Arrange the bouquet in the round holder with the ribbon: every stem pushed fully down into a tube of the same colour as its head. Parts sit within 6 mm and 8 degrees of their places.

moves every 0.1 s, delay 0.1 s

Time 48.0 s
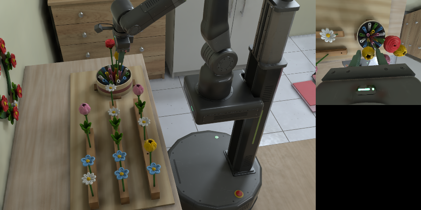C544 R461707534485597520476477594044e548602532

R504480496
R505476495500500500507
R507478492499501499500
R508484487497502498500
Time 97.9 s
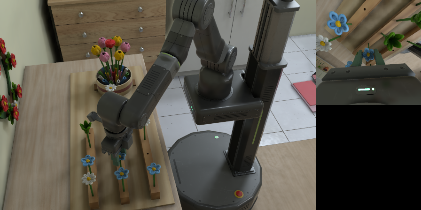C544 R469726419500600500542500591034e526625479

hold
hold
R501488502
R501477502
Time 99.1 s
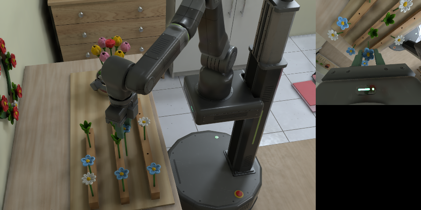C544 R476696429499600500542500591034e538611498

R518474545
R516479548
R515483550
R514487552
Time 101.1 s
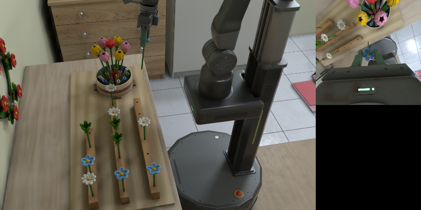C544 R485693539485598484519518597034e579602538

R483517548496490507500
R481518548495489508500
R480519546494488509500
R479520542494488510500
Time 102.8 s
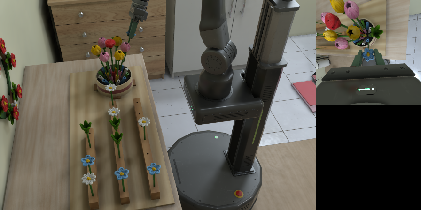C544 R469709572470587460478535591034e544603547

R498506495
R498507496
R497508495
R497510494
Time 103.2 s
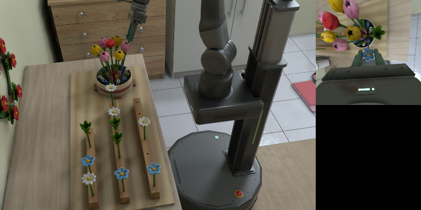C544 R468712570470587460478535591034e542603548

R496513493
R495515492
R495515492
R496513493
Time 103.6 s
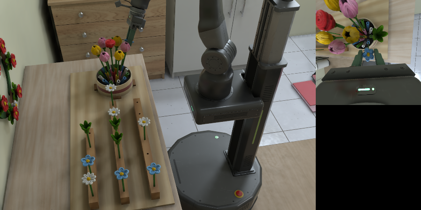C544 R466718568470587460478535591034e538604549

R497511494
R498507496
hold
hold
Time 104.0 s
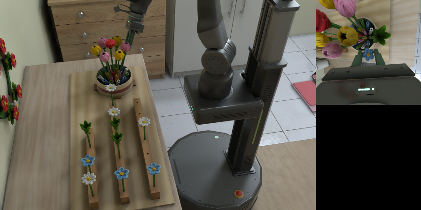C544 R465721566470587460478535591034e536605550

R500500499
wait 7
R500500499500500500516
hold
hold
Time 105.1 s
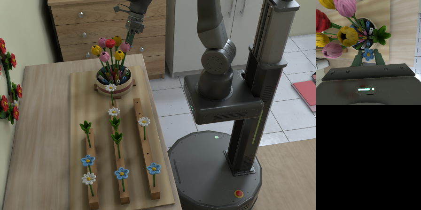C544 R465721566471587460478535591034e537605549

hold
hold
R501499500
R502497501
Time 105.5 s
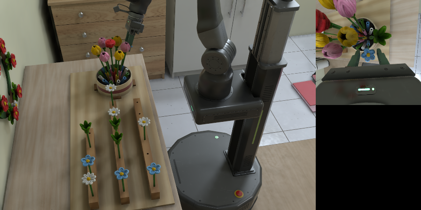C544 R465721566471587460478535591050e537605549

R504490504
R506483507500500500507
R509475509
R509470507
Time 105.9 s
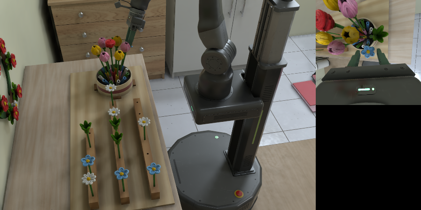C544 R467714569471587460478535591050e542603548

R508464496
R505461482
R501462468500500499500
R497466459501501498500
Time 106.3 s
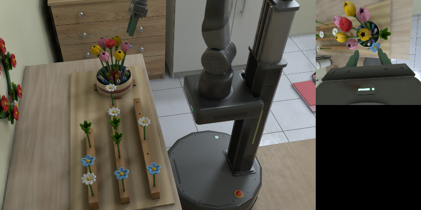C544 R469698563471587460478535591057e554601541

R494472453503504496500
R493479451505506495500
R491487449506507494500
R489494449506508492500
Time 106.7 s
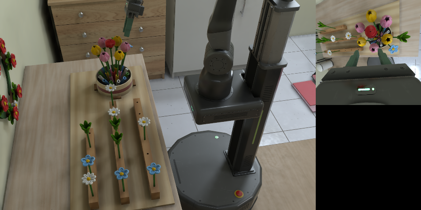C544 R466689542475592469488529595057e565601537

R488502449507509491500
R487509450507510491500
R487518452507510491500
R486525456508511491500
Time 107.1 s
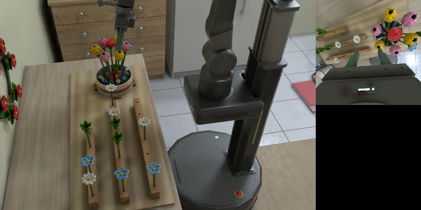C544 R461692521484597482505519598057e556601536

R486532460508511491500
R488537466508510491500
R490540474507509492500
R492538481505507493500
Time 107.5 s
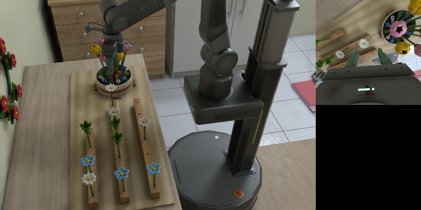C544 R456708506496600497521504598057e537604526

R495530489503505496500
R498520495501503498500
R500509499
R501502500500500500500
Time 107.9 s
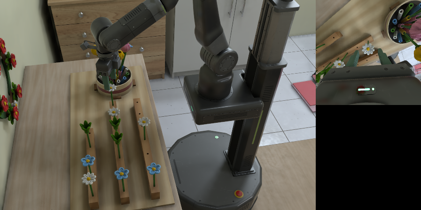C544 R454717503501600500526500596057e529607521

hold
hold
hold
R500501501
R500509500
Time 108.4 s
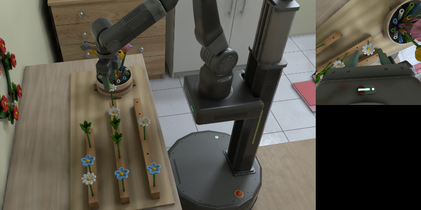C544 R454717503500600500526500597057e529607521

R500517500
R500519500
R501517501
R501509501
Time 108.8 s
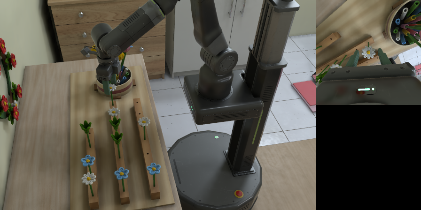C544 R454724502500600500526500597057e525609519

R501502500
hold
R501499500500500500475
hold
hold
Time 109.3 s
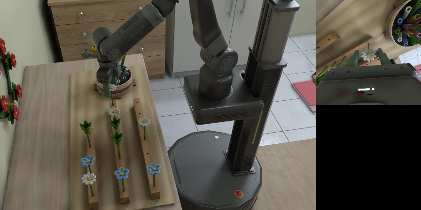C544 R454726502500600500526500597057e524609519

R501500501
hold
hold
hold
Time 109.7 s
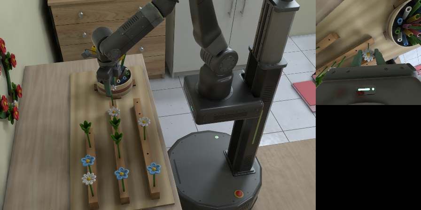C544 R454726502500600500526500597036e524609519

hold
R501489500
R501478500500500500496
R501471501
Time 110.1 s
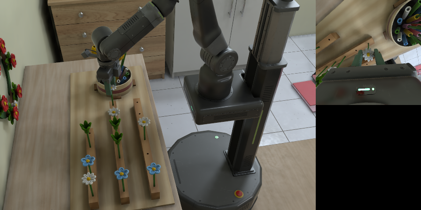C544 R454723502500600500526500597035e527608520

R502472502
R505478504
R510484509
R521488519
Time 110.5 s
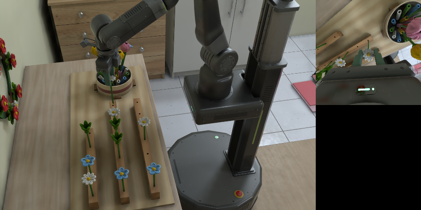C544 R455713504500600500526500597034e533606523

R531490528
R537492534499500502500
R537494537498500505500
R535495540497500507500
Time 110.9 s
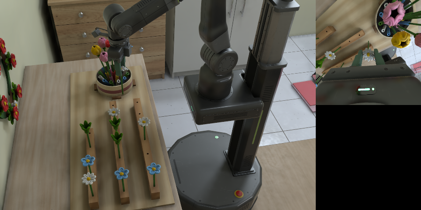C544 R468709516498600498526502597034e550602532

R532495542497500509500
R527496544496500511500
R521496545495500513500
R514497548494500514500
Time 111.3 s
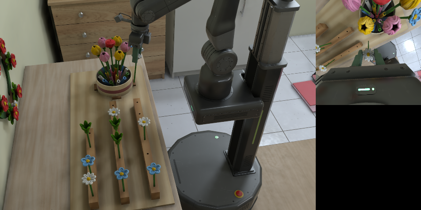C544 R481707534483598492525513596034e572601539

R508498549494500515500
R499501546494500514500
R493504539494500513500
R490507527496501510500
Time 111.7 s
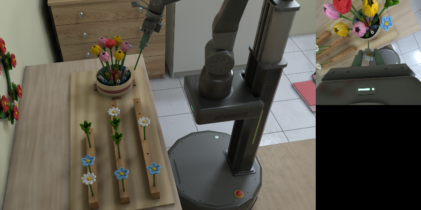C544 R483707554463591482520527594034e575602534

R492508514498501507500
R495505505499500504500
hold
hold
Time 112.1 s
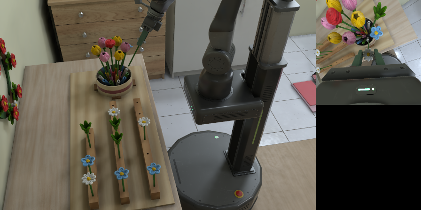C544 R480709560454586479518532593034e570601534

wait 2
R500500499
R500500498
R499500498
hold
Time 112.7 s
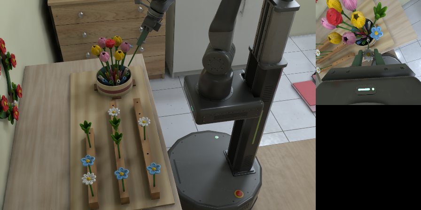C544 R480709559454586479518532593034e571601534

hold
hold
R499502499
R498505499
R497506498
